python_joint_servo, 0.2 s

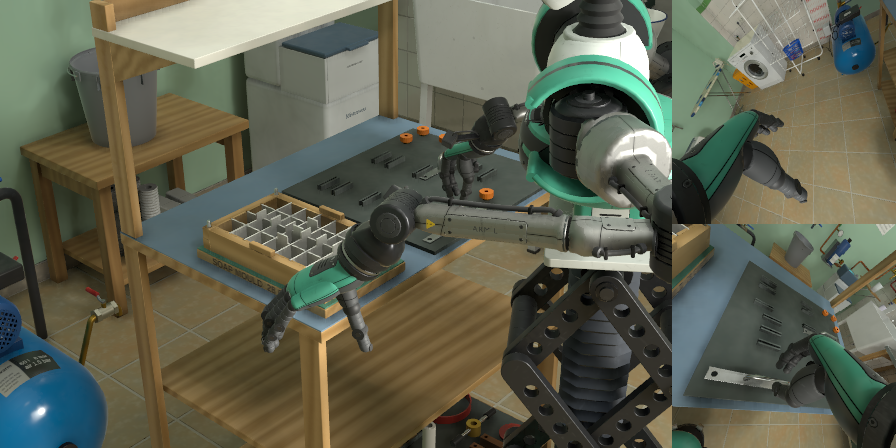R joints -53 44 17 140 2 -74 79, 252 -383 879, 0 1 -100, 67 -74 -1, 20, tips 15 29 124, 24 64 125, 6 64 125, -10 40 66, -21 39 59. L joints 88 119 -90 129 82 -50 13, 336 449 1069, 0 0 -100, -100 0 0, 96, tips 15 12 123, 21 -106 124, 4 -106 125, -13 -107 122, -28 -104 102. Torso joints 352. Base. Camera 46 1548 1833, 21 -86 -47, -98 -22 -3
right.servo_j([-0.925, 0.764, 0.291, 2.445, 0.038, -1.289, 1.380])
right.gripper.move(0.020)
right.move_thumb(0.015, 0.029, 0.124)
right.move_index(0.024, 0.064, 0.125)
right.move_middle(0.006, 0.064, 0.125)
right.move_ring(-0.010, 0.040, 0.066)
right.move_little(-0.021, 0.039, 0.059)
left.servo_j([1.539, 2.081, -1.564, 2.250, 1.432, -0.874, 0.222])
left.gripper.move(0.096)
left.move_thumb(0.015, 0.012, 0.123)
left.move_index(0.021, -0.106, 0.124)
left.move_middle(0.004, -0.106, 0.125)
left.move_ring(-0.013, -0.107, 0.122)
left.move_little(-0.028, -0.104, 0.102)
torso.move(0.352)
base.move(0.000, 0.000, 0.000)

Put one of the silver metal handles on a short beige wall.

right.servo_j([-0.918, 0.763, 0.279, 2.437, 0.030, -1.286, 1.383])
